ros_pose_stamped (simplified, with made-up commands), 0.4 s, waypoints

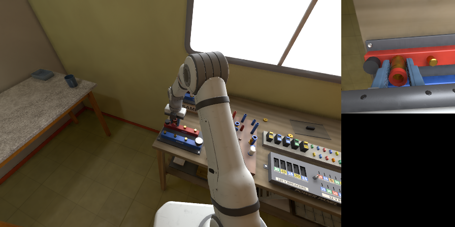R 608 177 39, 0 0 -100, -30 -95 0, 30. Base. Camera 5 156 743, 69 5 -72, 8 -100 0
pose: {position: {x: 0.6082, y: 0.1774, z: 0.0389}, orientation: {x: -0.989, y: 0.150, z: -0.001, w: 0.000}}
gripper: {position: 0.0301}
base: {forward: 0.0000, left: 0.0000, turn_left: 0.000}

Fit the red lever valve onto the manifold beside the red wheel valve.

pose: {position: {x: 0.6080, y: 0.1775, z: 0.0461}, orientation: {x: -0.989, y: 0.150, z: 0.001, w: 0.000}}
gripper: {position: 0.0358}
